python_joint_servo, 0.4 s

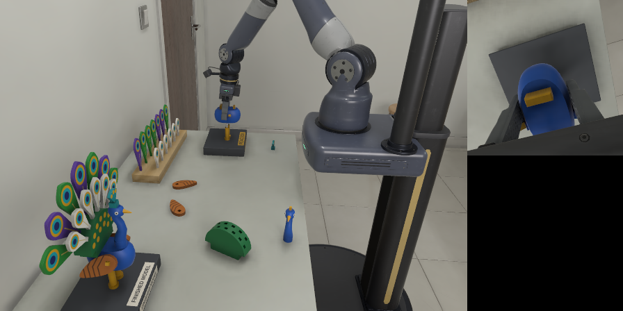R joints 32 47 96 6 32 -37, 442 -227 892, 10 0 -99, -1 -100 0, 55. Torso joints 576. Base. Camera 297 1065 1392, 8 -88 -46, -100 -9 0
arm.servo_j([0.564, 0.822, 1.677, 0.106, 0.554, -0.646])
arm.gripper.move(0.055)
torso.move(0.576)
base.move(0.000, 0.000, 0.000)

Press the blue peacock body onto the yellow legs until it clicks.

arm.servo_j([0.563, 0.842, 1.676, 0.108, 0.536, -0.648])
arm.gripper.move(0.045)
